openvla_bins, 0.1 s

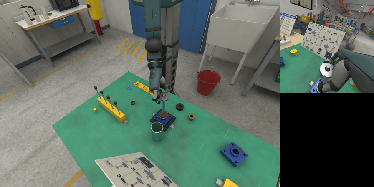R 109 20 596, 49 76 42, -55 65 -53, 28, tips 16 18 107, 16 77 108, 6 45 63. Base. Camera 645, -11 -68 -72

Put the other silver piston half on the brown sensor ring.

128 131 132 128 128 128 34 128 128 128 128 128 128 128 128 128 128 128 128
